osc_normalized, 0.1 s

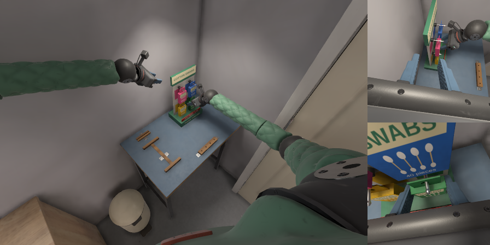R 912 -424 893, 68 23 -69, 33 -94 0, 57. L 828 -179 1208, 44 -65 -61, -89 -37 -25, 36. Base. Head -23 49. Camera 138 -34 1693, 60 -25 -76, -39 -92 0

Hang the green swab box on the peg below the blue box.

[0.016, 0.003, -0.010, -0.011, 0.008, 0.002, 0.00, 0.000, 0.000, 0.000, 0.000, 0.000, 0.000, 0.34, 0.000, 0.000, 0.000, 0.000, 0.000]
